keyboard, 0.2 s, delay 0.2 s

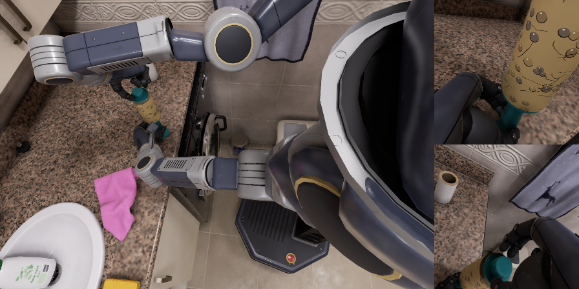R -260 477 415, 0 100 0, 47 0 88, 37, tips 15 21 124, 24 73 125, 7 73 125, -10 40 66, -21 39 59. L -258 669 412, 28 61 74, 93 0 -36, 19, tips 15 -30 124, 23 -63 125, 6 -65 125, -10 -43 56, -22 -42 51. Base. Camera 1595, -8 89 45, 100 9 0

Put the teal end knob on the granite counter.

R> d1 f1 x6 thumb 0 4 1 index 0 -4 1 middle 0 -7 1 L> x15
